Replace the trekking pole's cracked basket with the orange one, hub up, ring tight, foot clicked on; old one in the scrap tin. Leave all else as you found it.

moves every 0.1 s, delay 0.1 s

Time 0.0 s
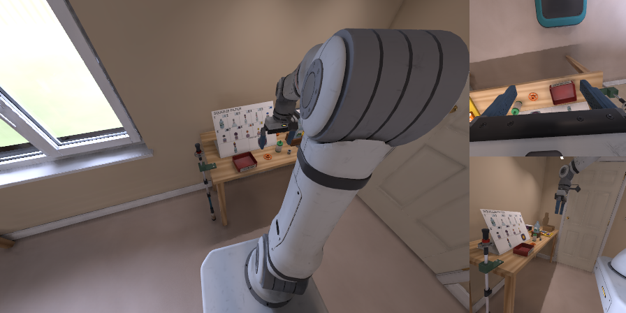C546 R542613375500600499403500477110e529519290

hold
R495501502
R487503504500499500492
R475505509
R464507513500499500493
R456509516500498500500
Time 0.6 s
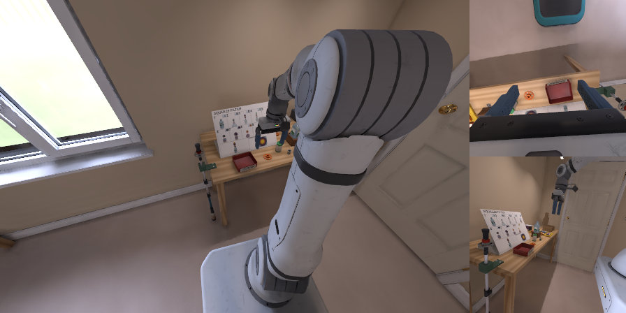C546 R536614377500600499403500476102e528520292

R452510517500497501494
R450511517
R450511517501498501494
R450510517501498500500
R450510517500498500493
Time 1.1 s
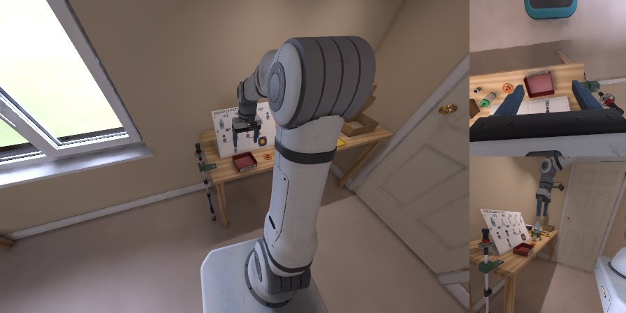C546 R511620386500600499404500473083e523522302

R450510518500497501500
R450511518501497501494
R450510517501498501500
R450510517500498501494
R450510518500498501500
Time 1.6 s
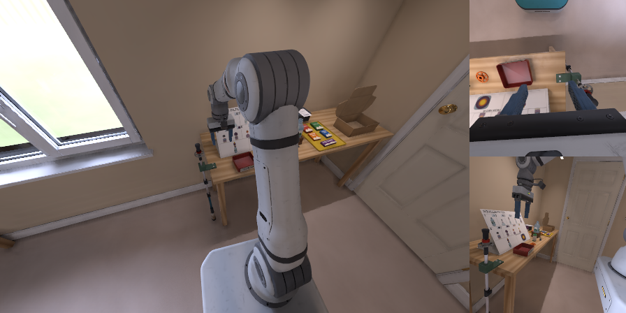C546 R482626396501600500405500468066e512528315

R450511518500498501494
R452510516501498501500
R455509515501498500500
R464507512500498500500
R474506509500498501500
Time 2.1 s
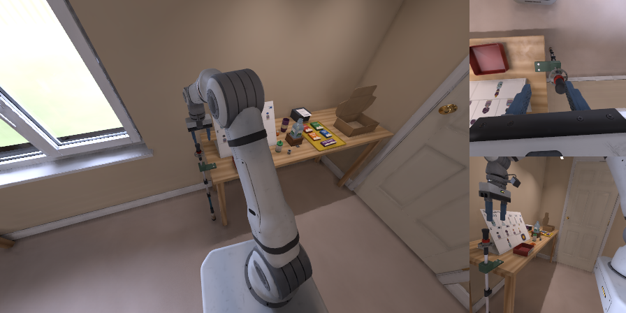C546 R456631405501600500406501465058e498538327

R486503506
R495500502501500501497
R499500500500500500497
R500500499500500500500
R500500500
